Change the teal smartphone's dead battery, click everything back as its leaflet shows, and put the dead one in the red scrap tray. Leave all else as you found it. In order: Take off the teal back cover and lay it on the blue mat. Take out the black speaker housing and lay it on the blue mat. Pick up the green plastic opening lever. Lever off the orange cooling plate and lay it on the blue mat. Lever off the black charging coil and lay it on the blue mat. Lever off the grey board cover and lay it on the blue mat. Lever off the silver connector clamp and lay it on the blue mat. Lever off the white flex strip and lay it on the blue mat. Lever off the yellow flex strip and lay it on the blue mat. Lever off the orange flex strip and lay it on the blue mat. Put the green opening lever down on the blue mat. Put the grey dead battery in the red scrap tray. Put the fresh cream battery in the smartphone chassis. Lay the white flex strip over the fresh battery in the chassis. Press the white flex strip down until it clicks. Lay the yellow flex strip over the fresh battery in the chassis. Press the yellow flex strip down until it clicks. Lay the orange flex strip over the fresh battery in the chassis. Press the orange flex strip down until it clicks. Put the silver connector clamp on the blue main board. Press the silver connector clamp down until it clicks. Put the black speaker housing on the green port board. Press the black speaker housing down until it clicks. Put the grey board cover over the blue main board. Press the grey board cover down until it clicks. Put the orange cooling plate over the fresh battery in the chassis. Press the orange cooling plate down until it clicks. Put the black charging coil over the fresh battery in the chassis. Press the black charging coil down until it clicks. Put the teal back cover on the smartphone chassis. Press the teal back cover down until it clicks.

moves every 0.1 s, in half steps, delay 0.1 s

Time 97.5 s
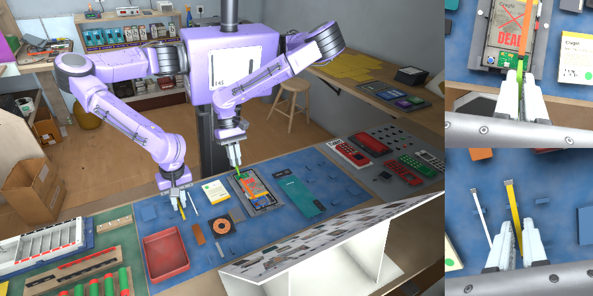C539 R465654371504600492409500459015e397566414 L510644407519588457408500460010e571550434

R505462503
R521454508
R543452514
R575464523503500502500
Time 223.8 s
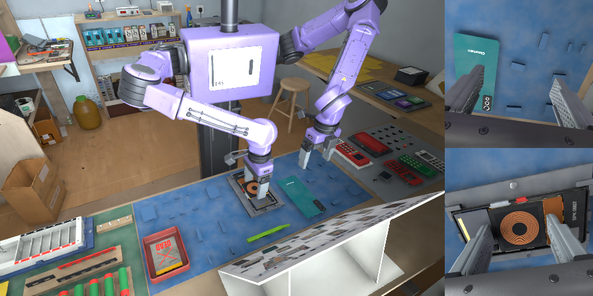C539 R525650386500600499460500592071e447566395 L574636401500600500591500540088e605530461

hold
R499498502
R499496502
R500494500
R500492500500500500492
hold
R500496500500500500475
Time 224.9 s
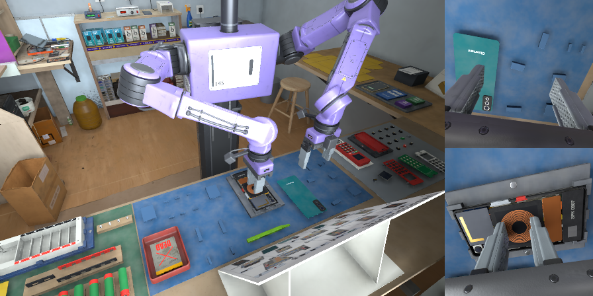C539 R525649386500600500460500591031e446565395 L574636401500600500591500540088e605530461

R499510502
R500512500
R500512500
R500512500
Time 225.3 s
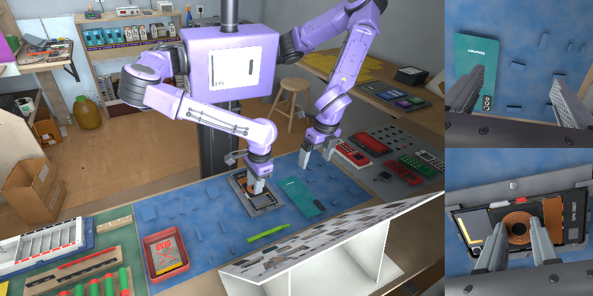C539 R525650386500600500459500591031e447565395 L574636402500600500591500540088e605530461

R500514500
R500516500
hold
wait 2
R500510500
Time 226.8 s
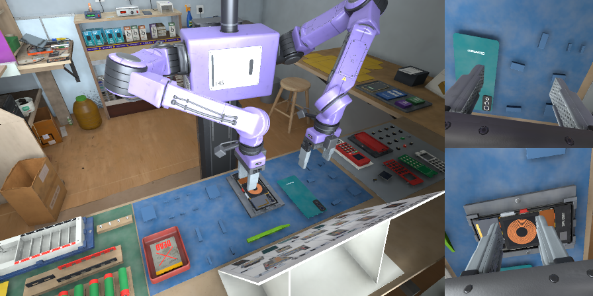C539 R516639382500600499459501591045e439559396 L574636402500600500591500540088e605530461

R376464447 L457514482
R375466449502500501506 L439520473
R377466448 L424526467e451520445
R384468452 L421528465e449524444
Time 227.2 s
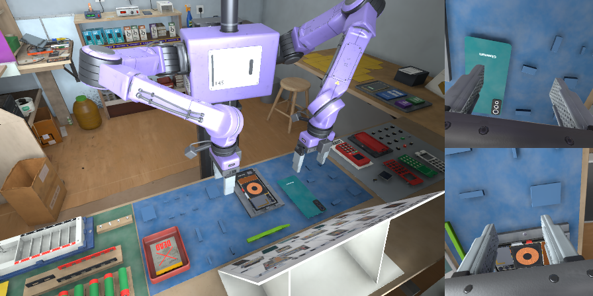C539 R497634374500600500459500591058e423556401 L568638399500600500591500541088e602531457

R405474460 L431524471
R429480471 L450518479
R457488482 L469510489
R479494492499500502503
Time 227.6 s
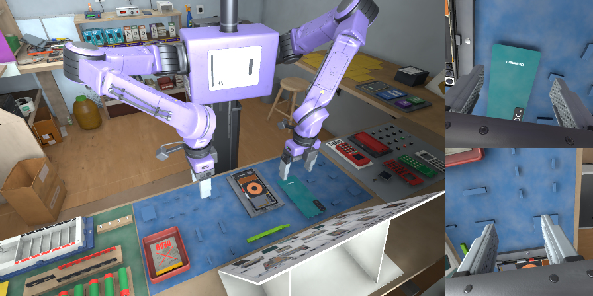C539 R483630368501600500459500591058e411555406 L557641394501600500591499540088e594534449

hold
L498502499
hold
hold
hold
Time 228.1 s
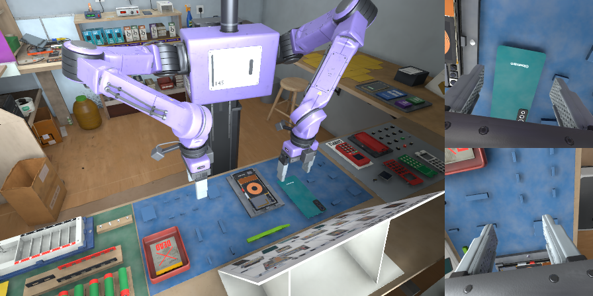C539 R481629368500600500459500591061e409555407 L556642394500600500591500540088e593535448

hold
L500510504
L497524510
L494544518
L492558521
L493558519
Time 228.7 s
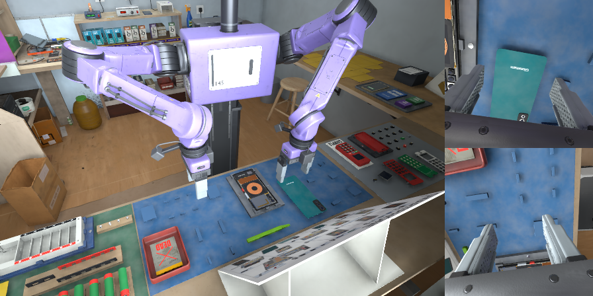C539 R481629368500600500459500591061e410555407 L556645395500600500591500540088e592536447

L496548514
L498532508
L500520504e502514492
Le505510496
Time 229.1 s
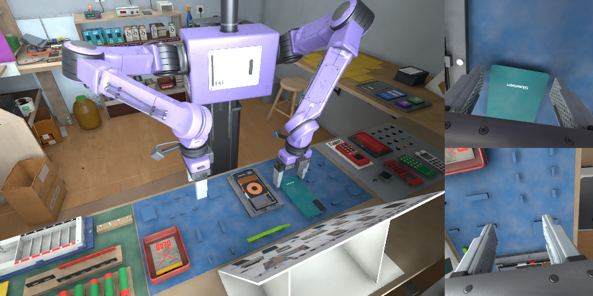C539 R481629368500600500459500591061e410555407 L555653397500600500591500540088e590538445

hold
hold
L500500500500500500472
hold
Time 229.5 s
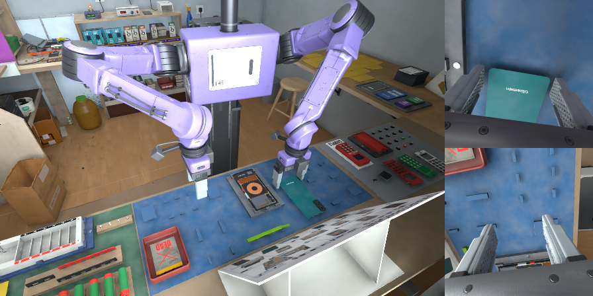C539 R481629368500600500459500591061e410555407 L555654397500600500591500540088e591539444

hold
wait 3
L500496500
L500492500
L500478500
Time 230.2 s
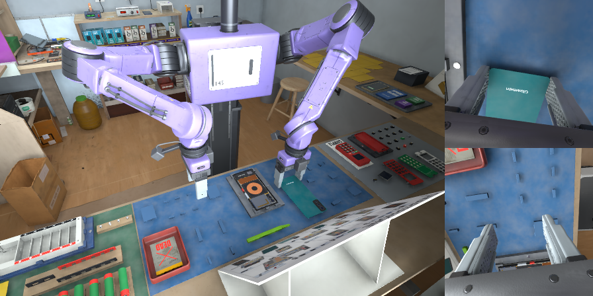C539 R481629368500600500459500591061e410555407 L555654397500600500591500540076e591539444

L497464501
L485454502
L466450506
L436462511
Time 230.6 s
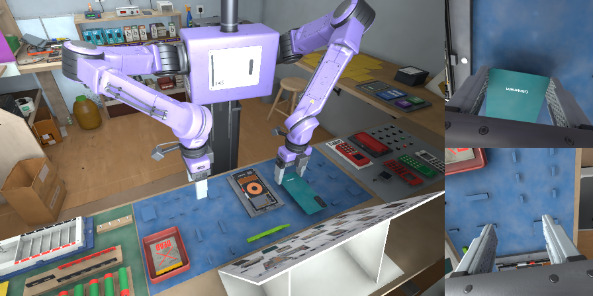C539 R481629368500600500459500591061e410555407 L553648398500600500591500540076e590536446

L408476513e448484490
L386490516e431494480
L374498516
L370502518
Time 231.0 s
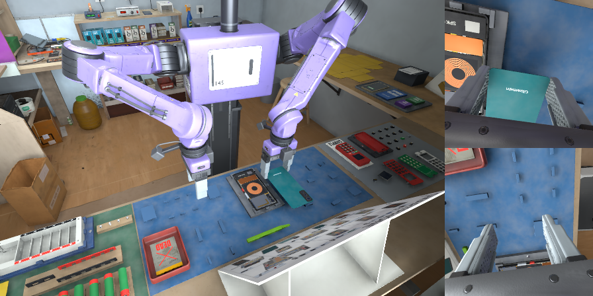C539 R481629368500600500459500591061e410555407 L540645399501600500591499540076e584534445

L377506520
L396510517
L420514513
L451516508e469516489
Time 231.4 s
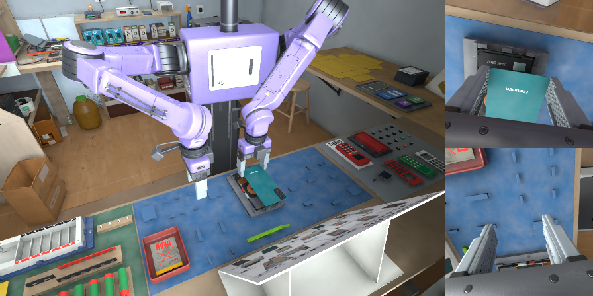C539 R481629368500600500459500591061e410555407 L522646402501600500591499541076e570534442

L476514505e486514492
L493510500
hold
L500502500
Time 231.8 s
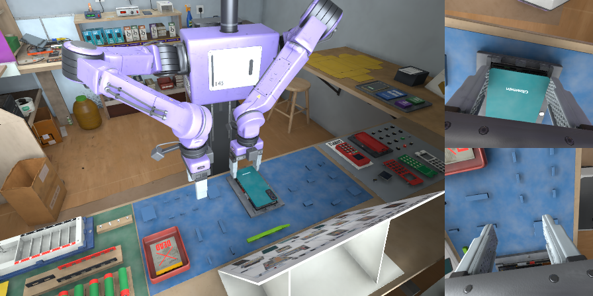C539 R481629368500600500459500591061e410555407 L518648403500600500591500540076e566536441

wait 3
L500502500
L500504500
L499508502
L500510500
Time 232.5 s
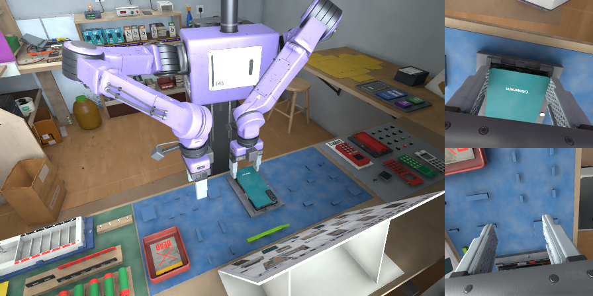C539 R481629368500600500459500591061e410555407 L517649403500600500591500540076e566536440

L500510500
L500508500
L500506500500500500510
L500504500500500500508
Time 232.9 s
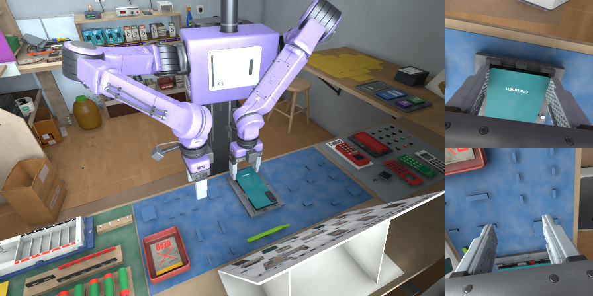C539 R481629368500600500459500591061e410555407 L517650403500600500591500540076e566537440

hold
hold
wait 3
L499498502
L499494502
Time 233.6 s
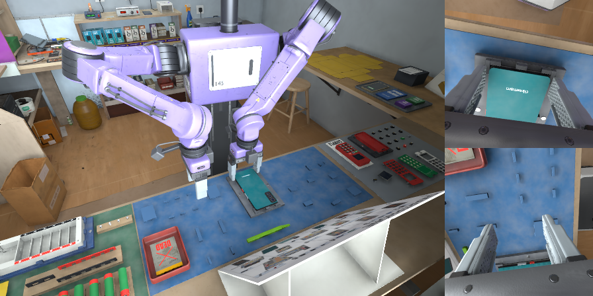C539 R481629368500600500459500591061e410555407 L517651402500600500591500540084e565538440

L499490502
L500486500
L500486500
L501488498500500500495
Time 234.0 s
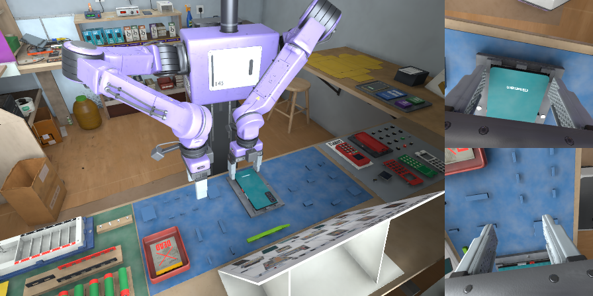C539 R481629368500600500459500591061e410555407 L517649403500600500591500540084e566537440

L505492491
L509496482500500500485
L517498464
L523500449500500500486
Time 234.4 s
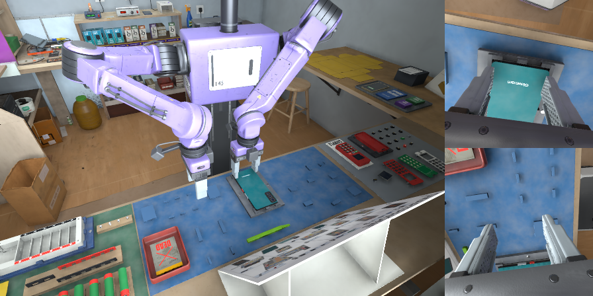C539 R481629368500600500459500591061e410555407 L518648401500600500592500540064e566536440

L531502437
L533502433500500500494e522534483
L529506440
L520508454
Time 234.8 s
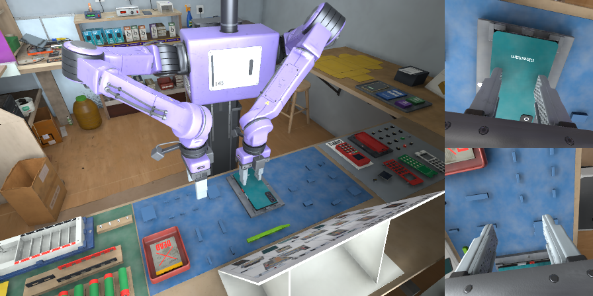C539 R481629368500600500459500591061e409555407 L522648392500600500591500540044e569540438

L512512472
L505514487
L501514494
L501514498
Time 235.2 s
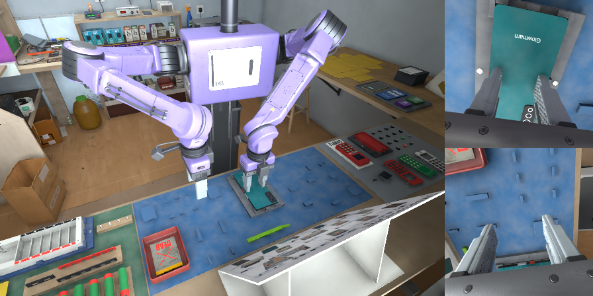C539 R481629368500600500459500591061e409555407 L524650387500600500591500540044e570544436

L501518498
L501522498
L500526500
R500502496 L500528500
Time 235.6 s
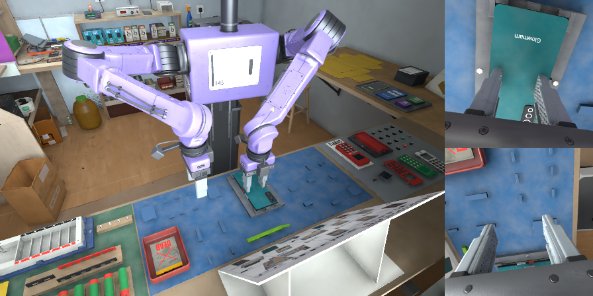C539 R481629368500600499459501591061e410555407 L524650387500600500591500540044e570545436

L501530498
L501530498
hold
hold
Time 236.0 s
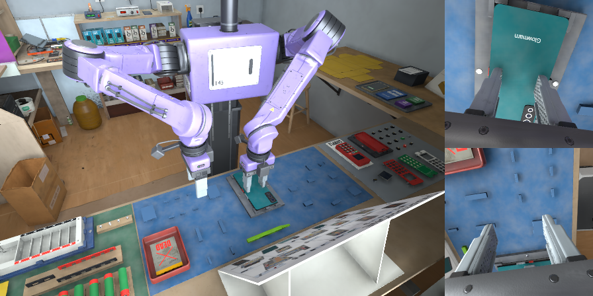C539 R481629368500600499459501591061e410555407 L524650387500600500591500540044e569545436

hold
L501526498
L501520498
L501510498
L501498498
L501482498
L500464500500500500506
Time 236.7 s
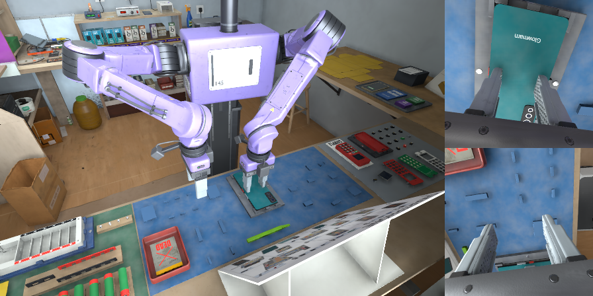C539 R481629368500600500459500591061e410556407 L524650387500600500592500540044e570544436

L503442511e517464519
L506426525500500500517e525450529
L514420550e535434542
R502500501 L523420574500500500519e541422557
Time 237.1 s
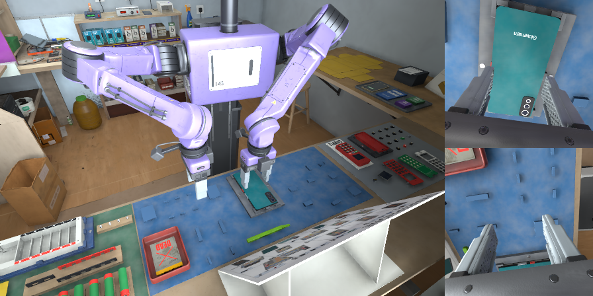C539 R481629367500600500459500591061e409555407 L525643388500600500591500540067e571540439

L528426594e546418567
R500500500 L528430601500500500508e547424574
L524444589
L519458570
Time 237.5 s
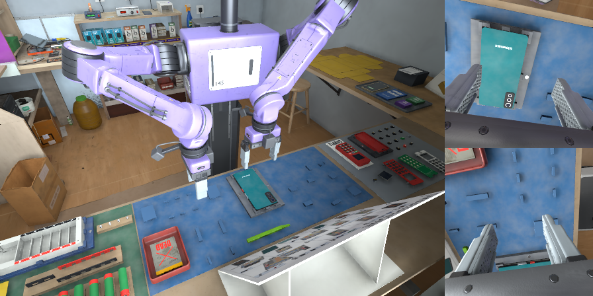C539 R481629367500600500459500591061e410555407 L529630402500600499591500541094e580525451

L512476542
hold
hold
L501500503
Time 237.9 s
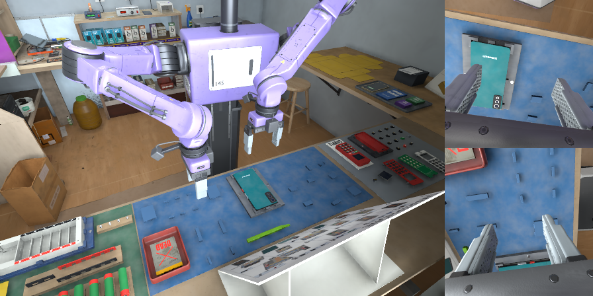C539 R481629367500600500459500591061e410555407 L531626409500600499591500541094e582522455

hold
hold
hold
hold
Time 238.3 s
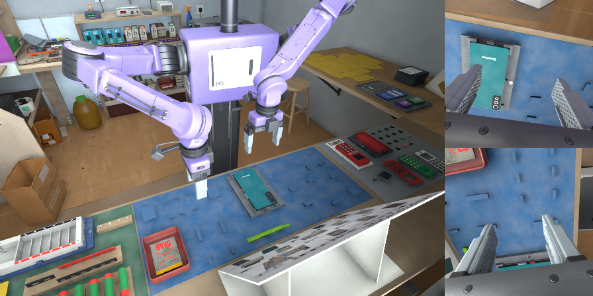C539 R481629367500600500459500591061e410555407 L531626409500600500591500541094e582522455

hold
hold
hold
hold
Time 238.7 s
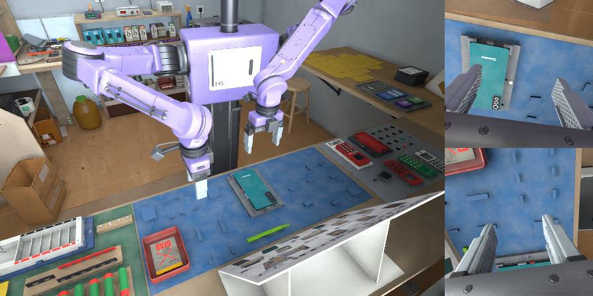C539 R481629367500600500459500591061e410555407 L531626409500600500591500541094e582522455

done
